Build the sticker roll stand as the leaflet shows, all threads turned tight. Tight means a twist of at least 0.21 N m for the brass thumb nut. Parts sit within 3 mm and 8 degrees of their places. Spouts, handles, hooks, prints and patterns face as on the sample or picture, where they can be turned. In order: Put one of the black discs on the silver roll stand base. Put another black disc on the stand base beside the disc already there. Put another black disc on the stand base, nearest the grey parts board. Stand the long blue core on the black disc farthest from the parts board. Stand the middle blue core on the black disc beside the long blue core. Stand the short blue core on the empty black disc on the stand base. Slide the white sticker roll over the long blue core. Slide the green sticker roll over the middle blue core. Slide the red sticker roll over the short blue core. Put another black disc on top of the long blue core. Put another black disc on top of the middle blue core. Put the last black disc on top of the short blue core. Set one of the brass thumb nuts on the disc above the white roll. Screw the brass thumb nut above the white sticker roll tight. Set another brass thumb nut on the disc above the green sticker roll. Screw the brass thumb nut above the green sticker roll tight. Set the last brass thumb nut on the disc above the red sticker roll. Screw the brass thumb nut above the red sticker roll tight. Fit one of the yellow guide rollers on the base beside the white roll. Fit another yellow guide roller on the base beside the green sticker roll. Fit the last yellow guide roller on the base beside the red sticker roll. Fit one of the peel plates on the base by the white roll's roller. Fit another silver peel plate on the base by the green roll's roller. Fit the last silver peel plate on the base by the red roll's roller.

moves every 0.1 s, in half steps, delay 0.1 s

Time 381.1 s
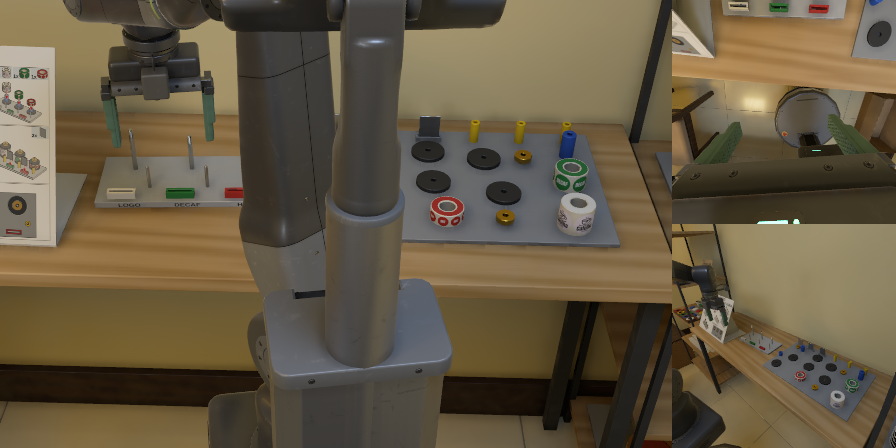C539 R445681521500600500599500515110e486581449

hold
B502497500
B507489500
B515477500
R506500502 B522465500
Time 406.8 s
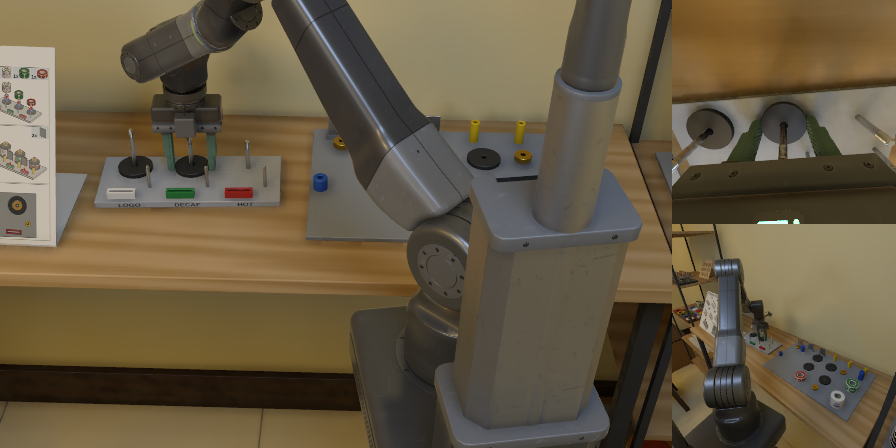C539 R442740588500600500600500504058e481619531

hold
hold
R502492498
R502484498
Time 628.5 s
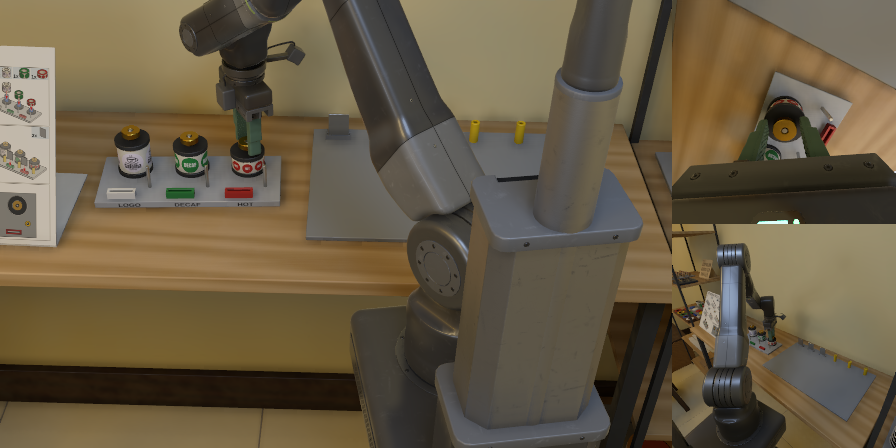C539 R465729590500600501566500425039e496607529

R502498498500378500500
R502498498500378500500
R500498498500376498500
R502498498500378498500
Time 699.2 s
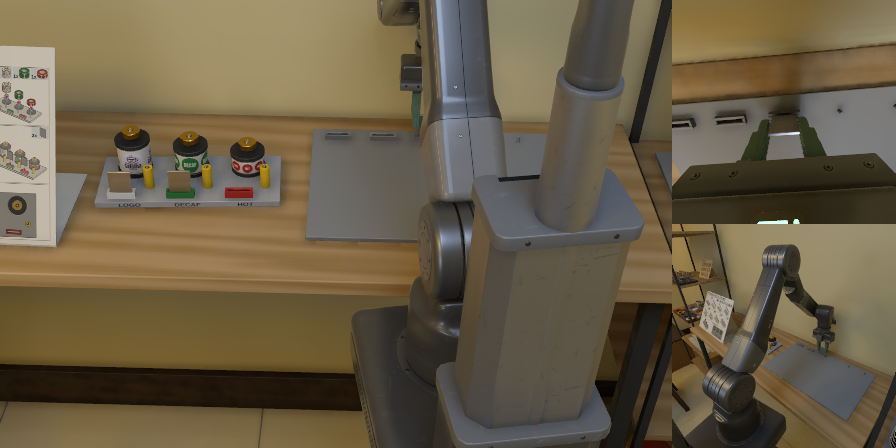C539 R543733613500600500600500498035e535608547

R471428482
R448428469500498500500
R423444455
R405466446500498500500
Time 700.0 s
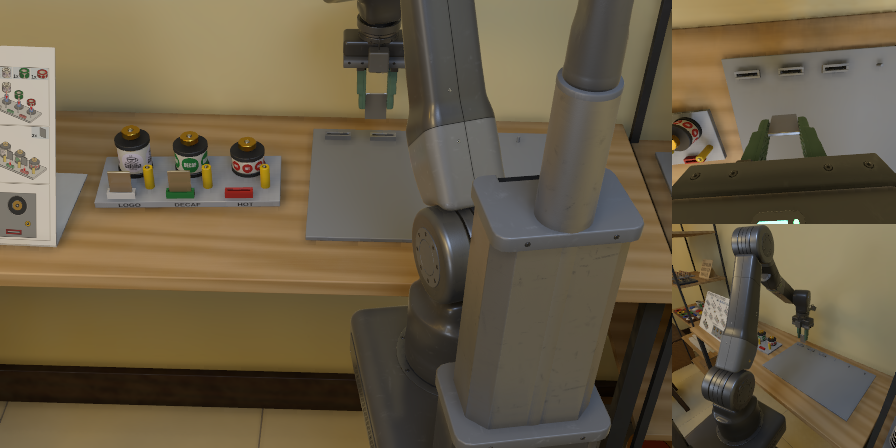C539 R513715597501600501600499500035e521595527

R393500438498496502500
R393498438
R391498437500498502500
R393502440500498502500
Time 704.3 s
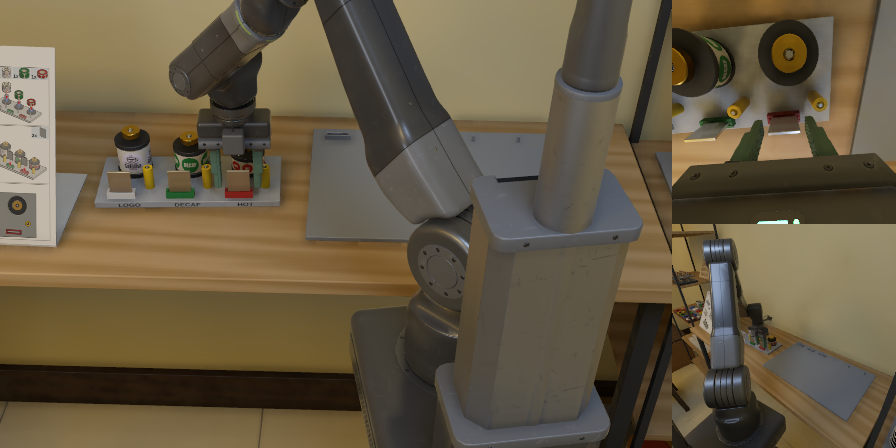C539 R463734569500600501600500503052e493602519

R502466498
R504444496500500502540
R507418490500500502540
R509404483500498500540
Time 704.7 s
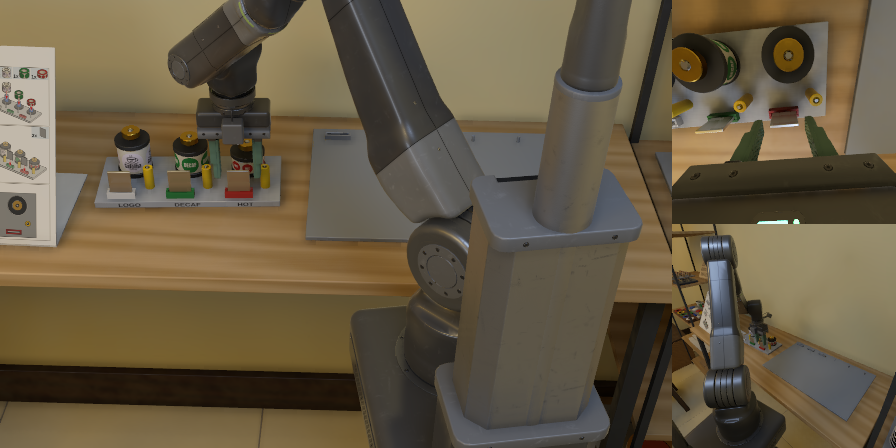C539 R463725569500600501600500503052e499597514

R518406465498498500540
R527420450498500500540
R529446444498500500533
R527472448
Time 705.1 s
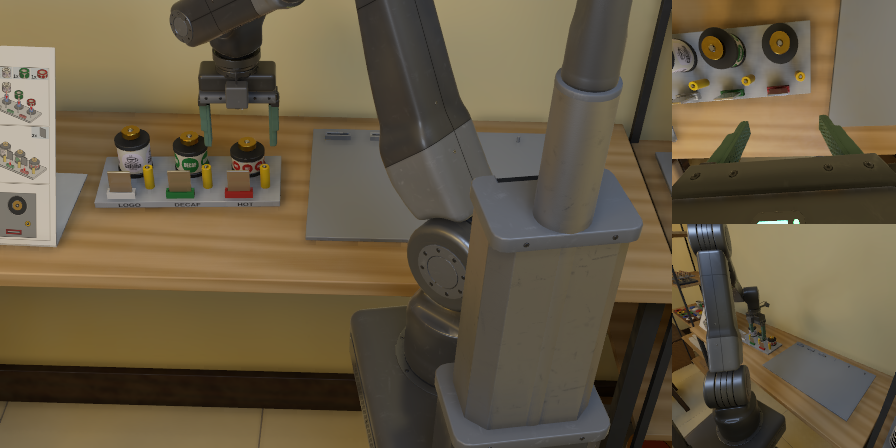C539 R467707561500600501600500504092e511588502

R518492465
R511498483
R504500494
hold
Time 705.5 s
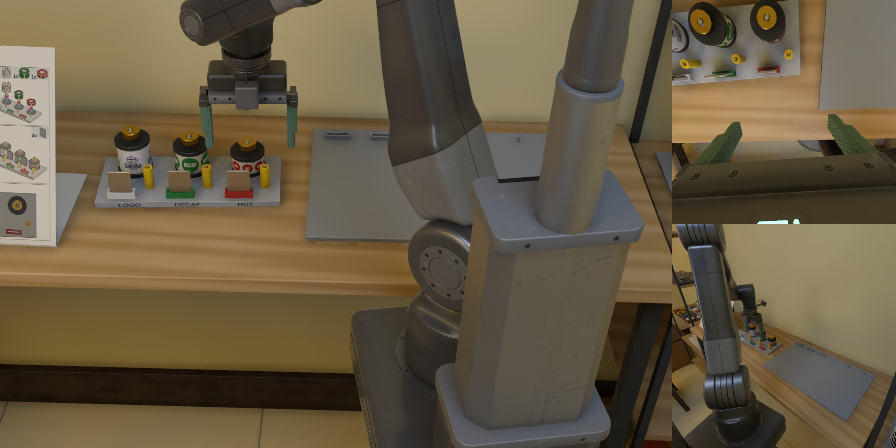C539 R470705555500600500600500504110e514586499

hold
hold
hold
hold
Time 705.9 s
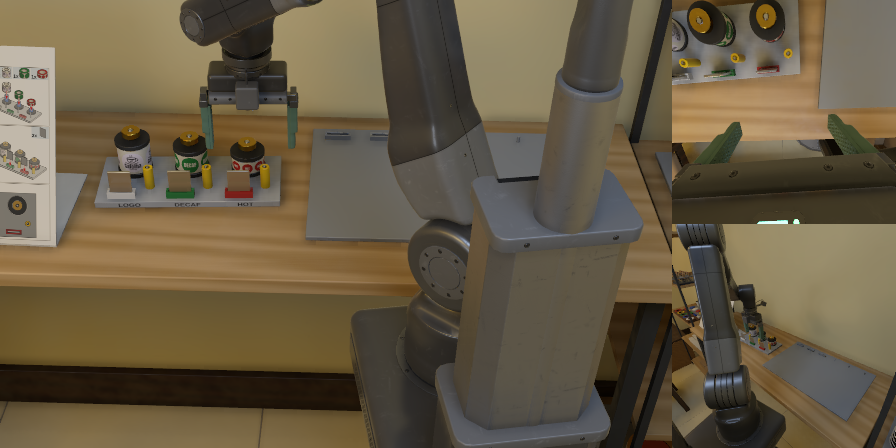C539 R470705555500600500600500504110e514586499

hold
hold
hold
hold
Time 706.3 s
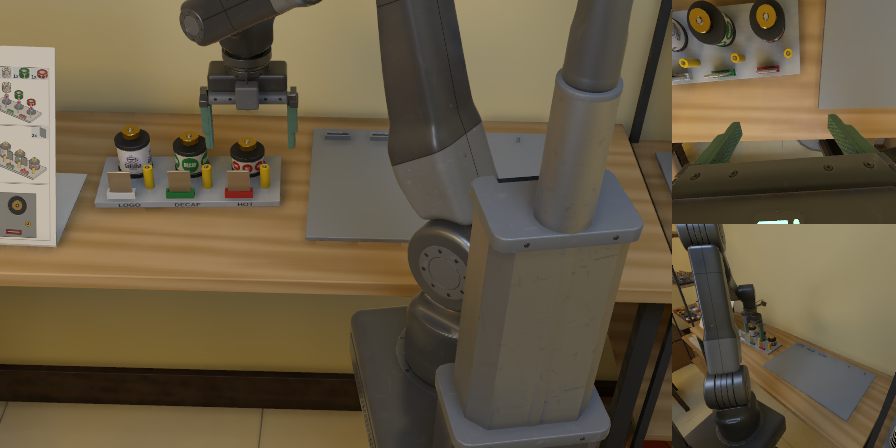C539 R470705555500600500600500504110e514586499

done
